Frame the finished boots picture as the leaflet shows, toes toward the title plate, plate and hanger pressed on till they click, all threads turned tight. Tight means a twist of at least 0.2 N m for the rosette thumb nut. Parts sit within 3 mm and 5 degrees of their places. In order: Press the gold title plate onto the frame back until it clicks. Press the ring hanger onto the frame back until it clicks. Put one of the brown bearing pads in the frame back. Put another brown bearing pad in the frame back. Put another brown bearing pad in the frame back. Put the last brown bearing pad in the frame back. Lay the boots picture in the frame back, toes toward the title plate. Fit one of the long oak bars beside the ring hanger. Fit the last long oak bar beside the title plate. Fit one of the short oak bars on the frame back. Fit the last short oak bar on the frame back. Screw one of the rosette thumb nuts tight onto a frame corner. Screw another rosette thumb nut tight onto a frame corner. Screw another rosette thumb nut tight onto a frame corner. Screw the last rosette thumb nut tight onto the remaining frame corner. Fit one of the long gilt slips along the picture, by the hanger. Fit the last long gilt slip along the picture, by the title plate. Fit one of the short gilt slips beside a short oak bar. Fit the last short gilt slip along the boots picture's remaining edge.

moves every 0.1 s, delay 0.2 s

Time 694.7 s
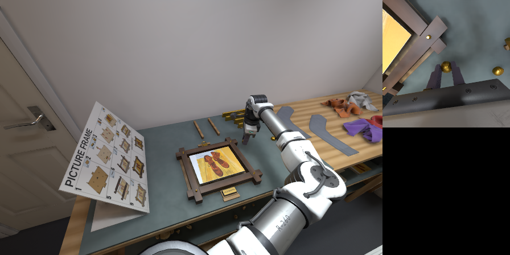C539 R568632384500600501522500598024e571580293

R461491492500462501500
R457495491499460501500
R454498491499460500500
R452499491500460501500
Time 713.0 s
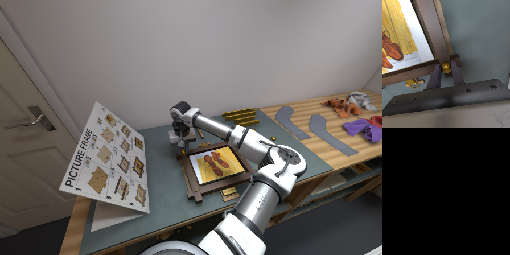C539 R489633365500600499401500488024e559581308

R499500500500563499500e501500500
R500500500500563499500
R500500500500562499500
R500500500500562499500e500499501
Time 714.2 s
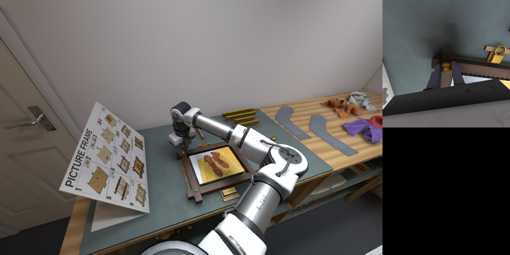C539 R489633365499600500585501553024e559580308

R500500499499562499500e498500502
R499500499499563499500
R499500499499563499500
R499500499499562499500
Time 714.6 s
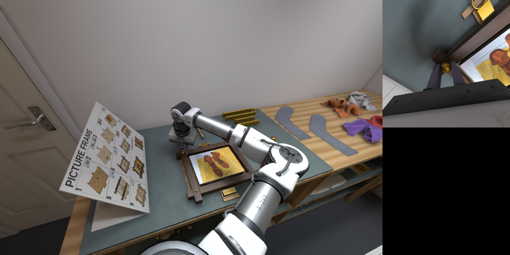C539 R489633365499600500594501467024e560580308

R499500499499562499500
R499500499499563499500e498500502
R499500499499563499500
R499500499499561499500
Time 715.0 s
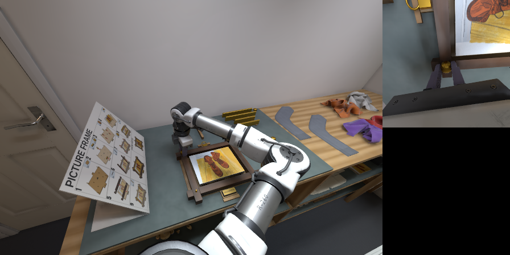C539 R489634365499600500533501406024e560578307

R499500499499542499500
R499500499499518500500
hold
hold
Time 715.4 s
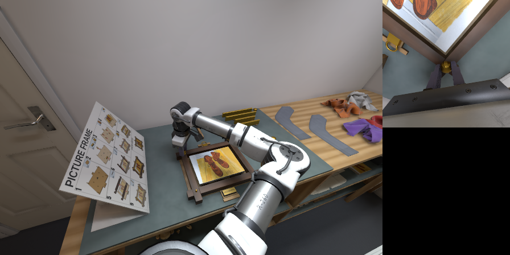C539 R489633365500600500463500407024e559578308

R499500499500500500511
hold
hold
hold
hold
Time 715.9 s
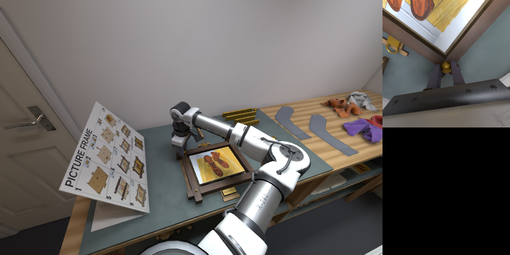C539 R489633365500600500462500408024e559578308

hold
R500500501499491500500
R500500501499469500500
R500500500500450500500
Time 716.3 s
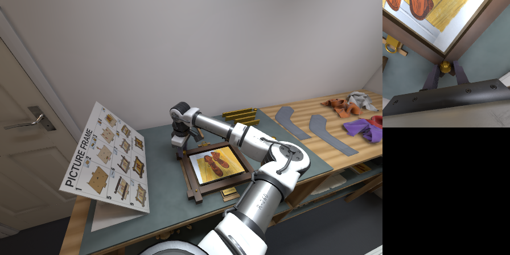C539 R489633365500600500462500407035e559578308

R500500500500443501500
R500500500500442501500e500504500
R500500500500441501500
R500500500500441500500
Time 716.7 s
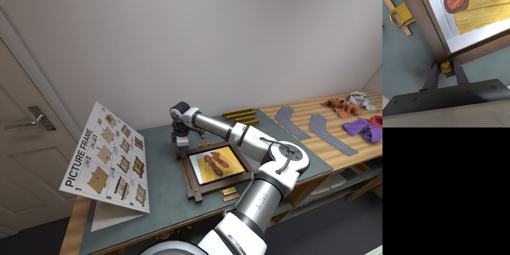C539 R489633365500600499521500402035e559578308

R500500500500441500500
R500500500500441501500e500503500
R500500500500441501500
R500500500500442501500
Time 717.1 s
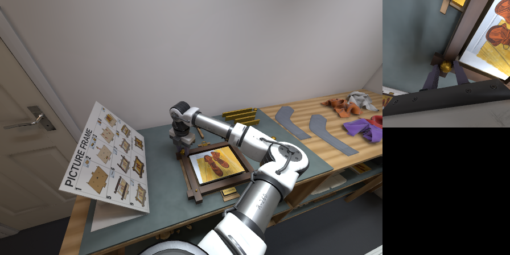C539 R489633365500600500587500451035e559578308

R500500500500442500500
R500500500500441500500e500504501
R500500500500441500500
R500500500499441501500
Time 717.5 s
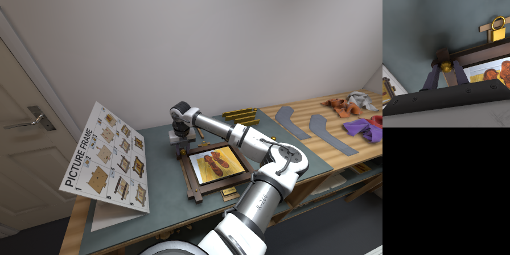C539 R489633365500600500595500532035e559579308

R500500500499441501500
R500500500500441501500
R500500500500442500500
R500500500500442500500e501503500
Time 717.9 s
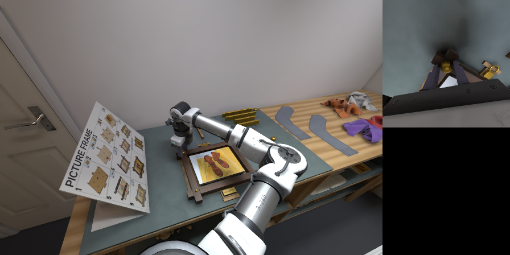C539 R489633365500600499538501592035e559580308

R500500500500441501500
R500500500500441501500
R500500500500441500500
R500500500500441500500
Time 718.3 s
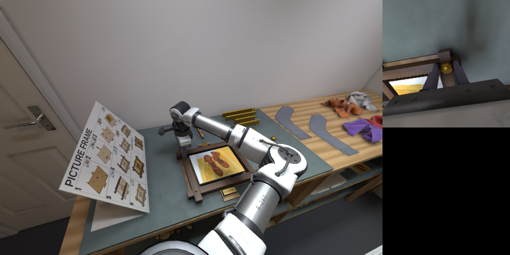C539 R489633365500600500456500590035e559581308

R500500500499442500500
R500500500499442500500
R500500500500441501500
R500500500500450501465
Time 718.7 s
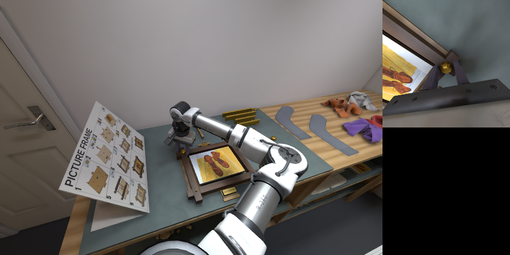C539 R489633365500600500404500527035e559580308

R500500500500472500500
hold
R500500500500499500500
hold
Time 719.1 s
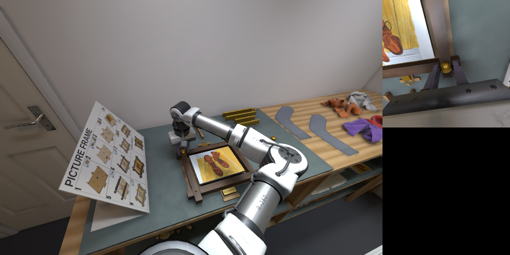C539 R489633365499600500407499464032e559580308

hold
R499500500500509500500
R499500500500531500500
R499500500500551500500
R499500500500560500500
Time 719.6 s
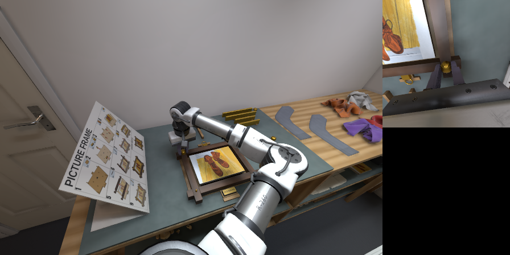C539 R489633365500600500406500465024e559580308

R499500500500561499500
R499500500500561499500
R499500500500562499500e500508501
R500500500500562499500
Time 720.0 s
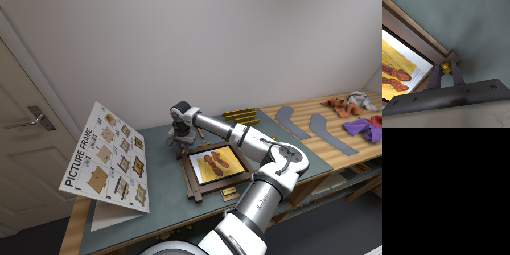C539 R489633365499600500409500541024e559579308

R500500500500561499500
R500500499500561499500
R499500499500561499500
R499500499500561499500e500500501
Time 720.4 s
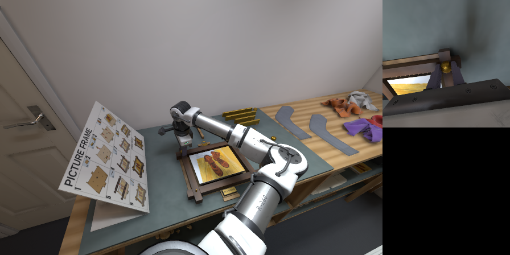C539 R489633365499600500474500596024e559580308

R500500499500561499500
R500500499500561499500
R500500499500561499500
R500500499500560499500
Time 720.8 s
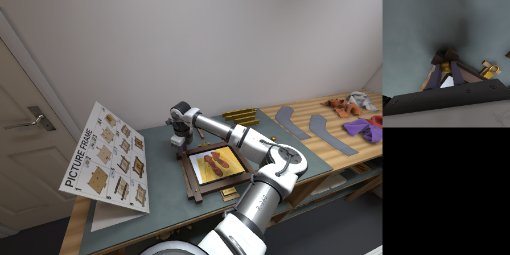C539 R489633365499600500548500588024e559580308

R499500499500560499500e498501502
R499500499500561499500
R499500499499561499500
R500500499499561499500
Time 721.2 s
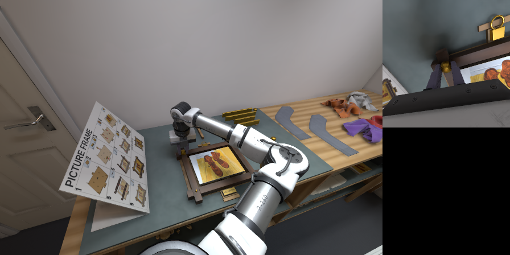C539 R489633365499600500600501509024e560580308

R499500499499558499500
R499500499499551499500
R499500499499544499500
R499500499499541499500e498500502
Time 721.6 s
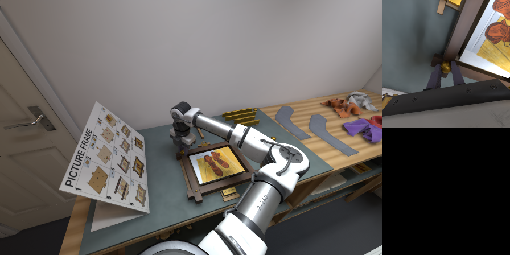C539 R489633365499600500571501430024e560579308

R499500499499535499500
R499500499499520499500
hold
hold
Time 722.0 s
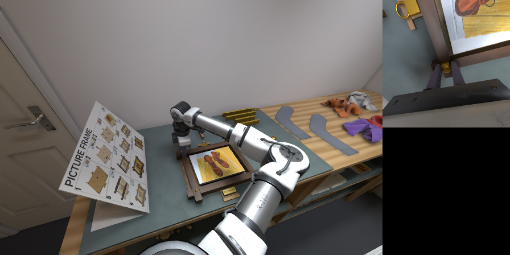C539 R489633365499600500526500403024e559578308

R499500499500512500500
R499500499500522500500
R499500499500518500500
hold
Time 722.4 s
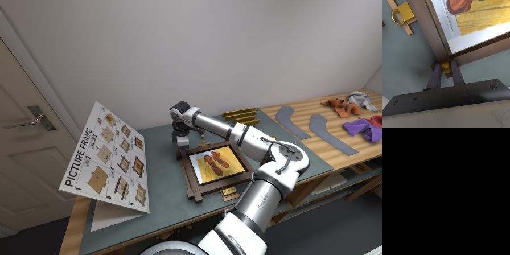C539 R489633365500600500510500400024e559578308

hold
hold
R500500500500500500500
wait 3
R500500500500500500514
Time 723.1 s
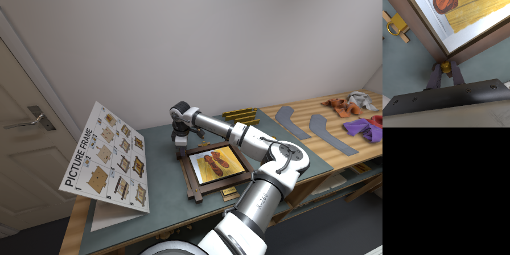C539 R489633365500600500495500400024e559577308

hold
hold
hold
hold
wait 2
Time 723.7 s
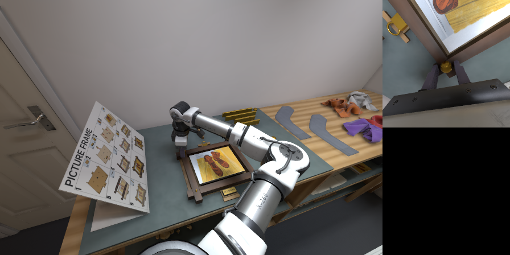C539 R489633365500600500495500400038e559577308

hold
R500484500500501501508
R499470500
R500475500
R500491499
hold
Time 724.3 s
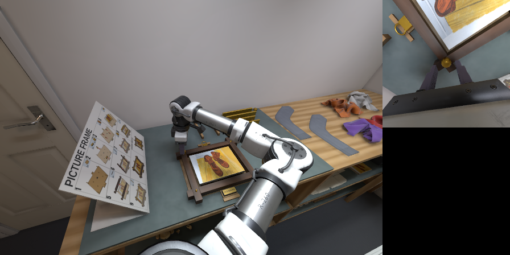C539 R489625365499600500494500400046e559575308

R500500500
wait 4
B500498500
B500494500
B501491500
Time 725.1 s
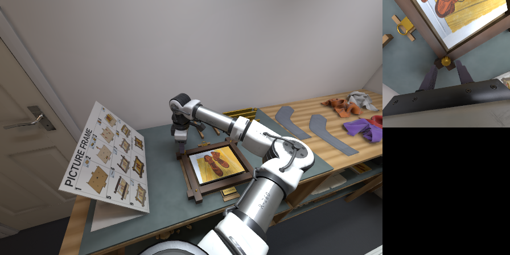C539 R489625365499600500494500400046e559573308

B501489500
B501486500
B501483500
B501480500
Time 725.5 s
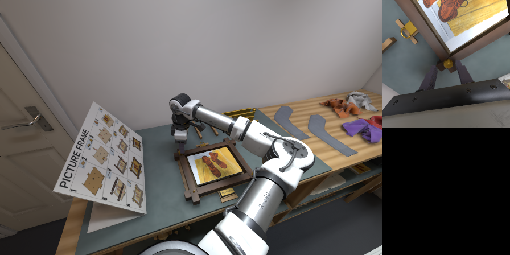C539 R489625365499600500494500400046e559573308

B502478500
B502475500
B502473500
B502471500
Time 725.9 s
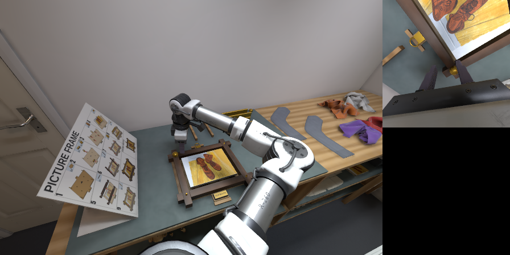C539 R489625365500600500494500400046e559573308

R500500500 B502468500
B502466500
B502464500
B503462500
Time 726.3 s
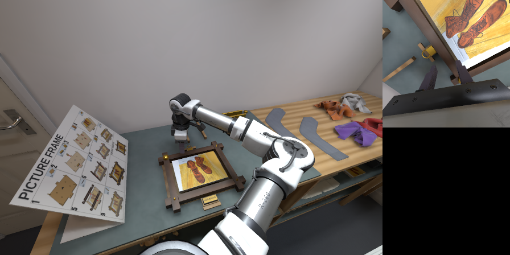C539 R489625365500600500494500400046e559573308

B503461500
B503459500
B503458500
B503456500
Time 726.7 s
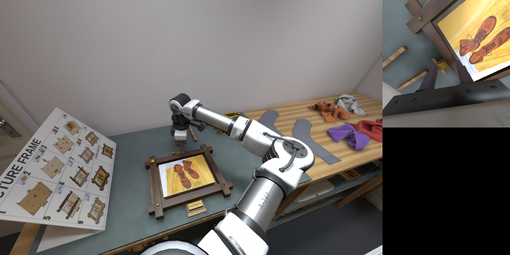C539 R489625365499600500494500400046e559573308

B503455500
B503454500
B503454500
B503453500
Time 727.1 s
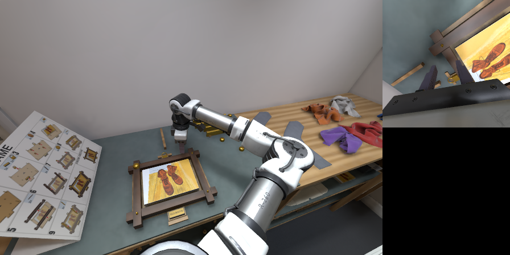C539 R489625365500600500494500400046e559573308

B504452500
B504452500
B503452500
B503453500
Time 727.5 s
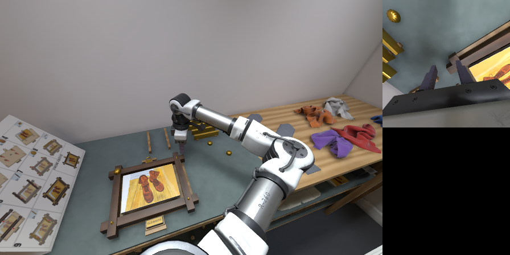C539 R489625365499600500494500400046e559573308

B503453500
B503453500
B503453500
B503455500
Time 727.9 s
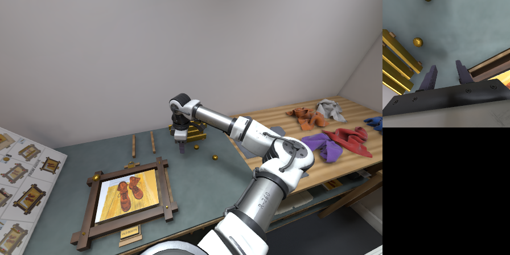C539 R489625365499600500494500400046e559573308

B503456499
B503457500
B503458500
B503460500
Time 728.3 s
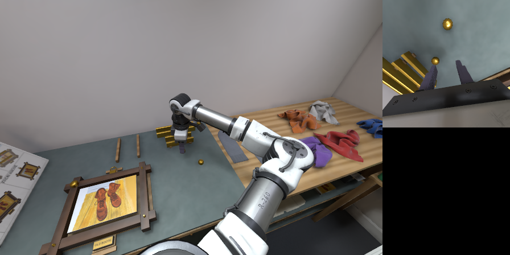C539 R489625365499600500494500400046e559573308

B503461500
B503463500
B503465500
B502467500
